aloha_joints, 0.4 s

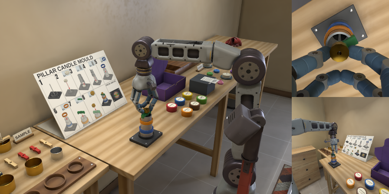R joints -17 -2 93 0 88 -47, 672 120 139, 0 0 -100, 44 90 0, 19, tips 18 -18 147, 18 17 146, -18 6 142, -18 -6 142. Torso joints 34. Base. Camera 55 976 695, 52 -73 -43, -82 -58 0
[-0.299, -0.030, 1.625, 0.003, 1.545, -0.812, 0.15, 0.018, -0.018, 0.147, 0.018, 0.017, 0.146, -0.018, 0.006, 0.142, -0.018, -0.006, 0.142, 0.034, 0.000, 0.000, 0.000]

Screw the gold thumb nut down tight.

[-0.288, -0.062, 1.659, 0.005, 1.545, 0.090, 0.03, 0.019, -0.002, 0.139, 0.018, -0.002, 0.138, -0.018, -0.002, 0.138, -0.018, 0.002, 0.138, 0.034, 0.000, 0.000, 0.000]
